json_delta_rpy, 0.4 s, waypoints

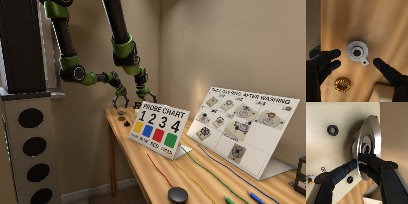R 623 91 115, 57 -34 -75, 65 -37 66, 0, tips 0 -6 143, 12 7 146, -12 7 146. L 525 355 66, -3 1 -100, 96 -27 -3, 62, tips 0 40 145, 12 -39 147, -12 -39 147. Base. Camera -200 -732 359, 69 70 -19, 71 -70 1

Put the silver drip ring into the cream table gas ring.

{"right": {"position": {"x": -6.7, "y": 4.0, "z": -34.7}, "rotation": {"roll": 5.9, "pitch": 9.5, "yaw": 0.5}, "thumb": {"thumb_x": 0.0, "thumb_y": 25.1, "thumb_z": -14.3}, "index": {"index_x": 0.0, "index_y": -33.3, "index_z": -25.4}, "middle": {"middle_x": 0.0, "middle_y": -34.3, "middle_z": -26.3}}, "left": {"position": {"x": 0.0, "y": -0.1, "z": 0.0}, "grip": 0.50, "index": {"index_x": 0.0, "index_y": -0.4, "index_z": 0.0}, "middle": {"middle_x": 0.0, "middle_y": -0.4, "middle_z": 0.0}}}
